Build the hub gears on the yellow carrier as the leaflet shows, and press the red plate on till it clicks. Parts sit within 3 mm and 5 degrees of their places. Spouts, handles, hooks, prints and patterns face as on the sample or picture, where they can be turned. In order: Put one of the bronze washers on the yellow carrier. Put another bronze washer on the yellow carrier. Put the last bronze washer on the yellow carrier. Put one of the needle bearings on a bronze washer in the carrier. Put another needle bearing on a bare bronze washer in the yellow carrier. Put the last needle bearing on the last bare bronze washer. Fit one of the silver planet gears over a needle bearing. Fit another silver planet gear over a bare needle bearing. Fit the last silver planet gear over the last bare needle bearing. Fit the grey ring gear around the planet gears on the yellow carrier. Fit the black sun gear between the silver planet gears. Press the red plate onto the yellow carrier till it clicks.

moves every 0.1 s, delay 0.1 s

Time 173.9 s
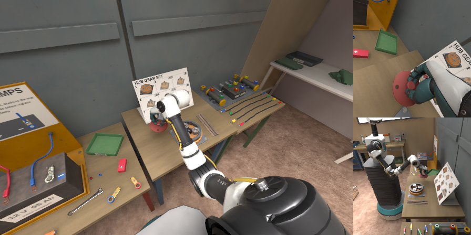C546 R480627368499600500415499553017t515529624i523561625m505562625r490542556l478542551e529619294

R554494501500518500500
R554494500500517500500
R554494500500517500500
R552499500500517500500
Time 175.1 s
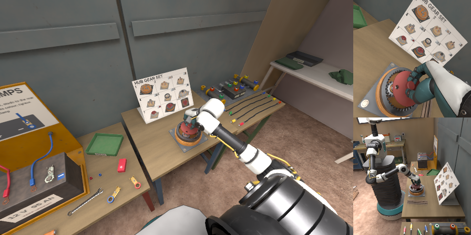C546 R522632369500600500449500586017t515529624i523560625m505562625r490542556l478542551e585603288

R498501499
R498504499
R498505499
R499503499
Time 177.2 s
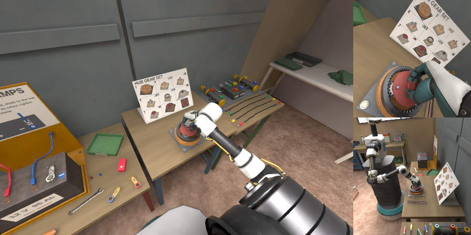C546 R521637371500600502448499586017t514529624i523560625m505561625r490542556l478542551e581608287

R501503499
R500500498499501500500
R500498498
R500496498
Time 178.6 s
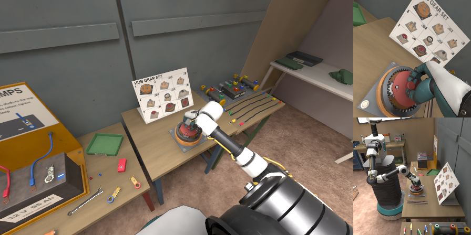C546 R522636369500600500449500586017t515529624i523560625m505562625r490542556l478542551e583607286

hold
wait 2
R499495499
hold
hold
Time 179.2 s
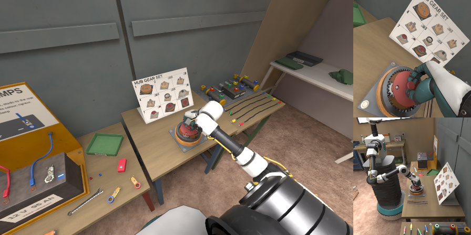C546 R522635369500600500449500586017t515529624i523560625m505562625r490542556l478542551e583606287

hold
R500496499
R500495499
R499494499
hold
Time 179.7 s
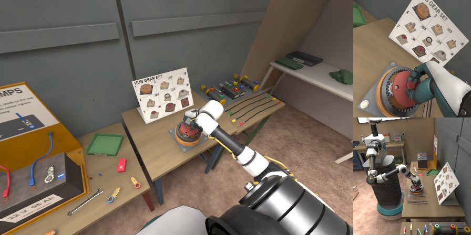C546 R522634369500600500449500586017t515529624i523560625m505562625r490542556l478542551e583606287

R499498498
R499501498
R499503499
R499502499
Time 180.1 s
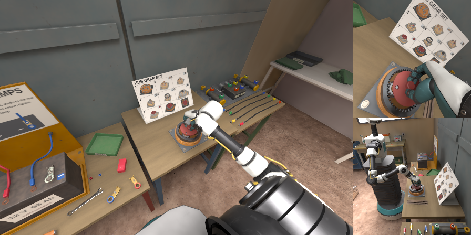C546 R522635369500600500449500586017t515529624i523560625m505562625r490542556l478542551e583606287

R500502499
R500504499
R500506499
R500509499
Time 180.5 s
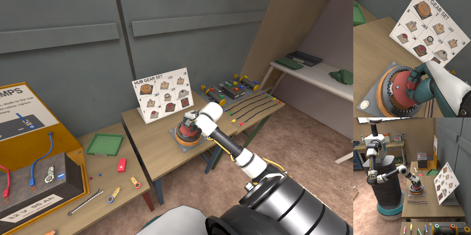C546 R522637369500600500449500586017t515529624i523560625m505561625r490542556l478542551e582607286

R500514499
R500518499
R500519499
R500517499
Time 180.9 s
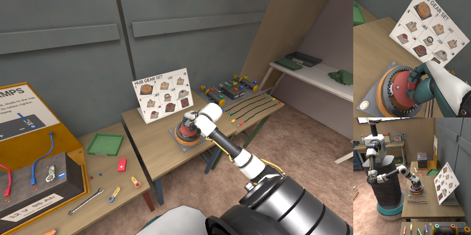C546 R521637371500600502449498586017t514529624i523560625m505561625r490542556l478542551e581609287

R500511499
R500504499
R500500498
R500497498
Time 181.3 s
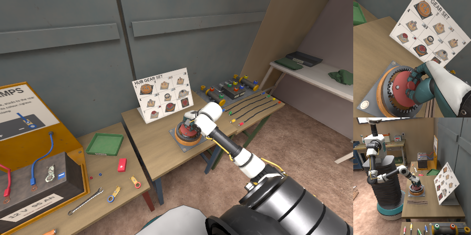C546 R522637370500600500449500586017t514528624i523560625m505561625r490542556l478542551e581608287

R500495498
R499494499
R499494499
hold
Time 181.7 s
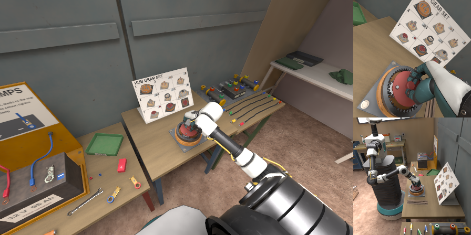C546 R522637369500600500449500586017t515529624i523560625m505561625r490542556l478542551e583607286

hold
R499496499t501514496i499493498m500493497
Rt499500500i500499500m500499500
Rt500498500i500502500m500502500
Rt500496500i500504500m500504500
Rt500493499i500510499m500509499r500499502l500499501
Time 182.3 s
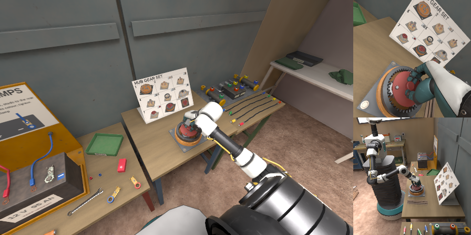C546 R522636369500600500449500586021t514526624i524562625m505563626r490542556l478542551e582607286

Rt501493500i500510500m500509500r501497503l500500503
Rt501497500i500507500m501506500r500499506l500499503
Rr500499504l501498506
R500494499t500502500r500500503
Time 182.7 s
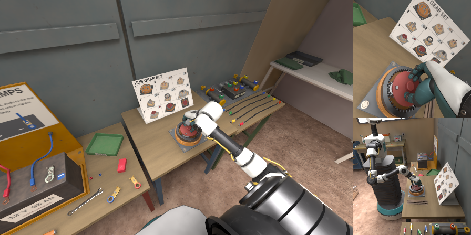C546 R522636369500600500449500586037t515520624i524572625m506572625r490540560l478541554e582607287

R500486499r500500502l500500503
R501477497r500500502l500500502
R503470493r500500502
R505466490r500500502
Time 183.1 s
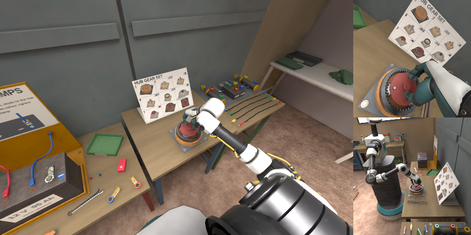C546 R522631369500600500449500586035t515522624i524572625m506572625r490540563l478540558e586603289

R505468490r500500502l501500501
R503478493r500500502
R500489496e520437514
R498496498e507470507
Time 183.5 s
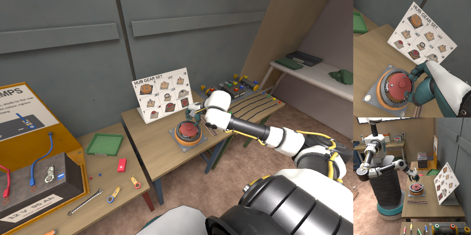C546 R524619365500600500449500586035t515522624i524572625m506572625r490540566l479539559e601575295

Re501493502
hold
hold
hold
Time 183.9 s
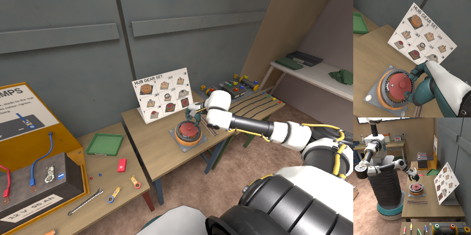C546 R524619365500600500449500586035t515522624i524572625m506572625r490540566l479539560e603568297

hold
hold
hold
hold
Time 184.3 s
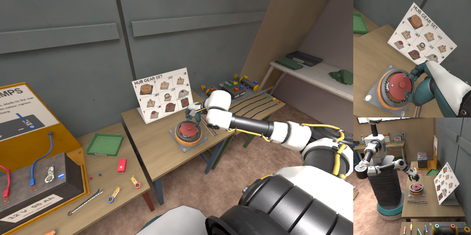C546 R524619365500600500449500586035t515522624i524572625m506572625r490540566l479539560e603568297

hold
hold
hold
hold
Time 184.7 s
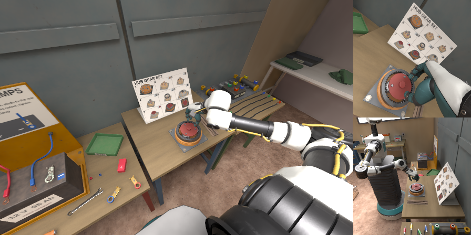C546 R524619365500600500449500586035t515522624i524572625m506572625r490540566l479539560e603568297

done
